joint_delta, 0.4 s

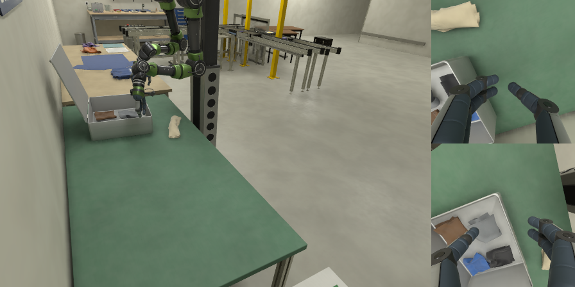R joints -35 -31 129 -34 -76 -121, 295 -142 212, 0 0 -100, -93 37 0, 83, tips 0 -51 146, 12 50 147, -12 50 146. L joints 9 -11 113 -31 -76 -129, 419 332 203, 0 0 -100, 50 87 0, 16, tips 0 17 146, 12 -16 147, -12 -16 147. Torso joints 823. Base. Camera 701 1681 817, -42 -75 -51, -88 46 4

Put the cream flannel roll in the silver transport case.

R487502500494491509501t500500500i500500500m500500500 L508499500505505494501t500500500i500500500m500500500 B484547500
